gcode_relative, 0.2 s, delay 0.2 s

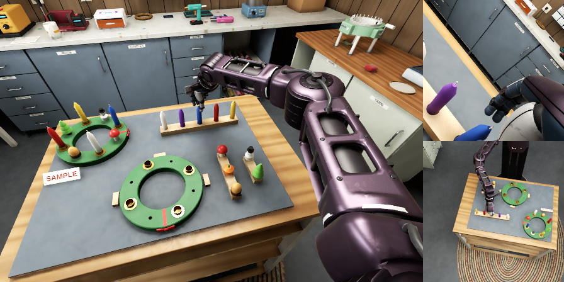R 687 -178 979, 0 0 -100, 99 13 0, 30, tips 13 18 104, 20 61 106, 5 60 105, -8 34 55, -18 33 50. Base. Head -20 46. Camera 128 -29 1400, 65 -23 -72, -33 -94 0

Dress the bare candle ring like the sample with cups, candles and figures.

G91 G1 X0.3 Y0.2 Z-9.3 A0.0 B0.0 C0.0 S20.7
M100 (thumb) 0.5 6.4 -1.3
M100 (index) -0.5 -3.6 -0.8
M100 (middle) 0.0 -3.0 -0.8
M100 (ring) 0.0 0.3 -1.8
M100 (little) -0.1 0.0 -1.1
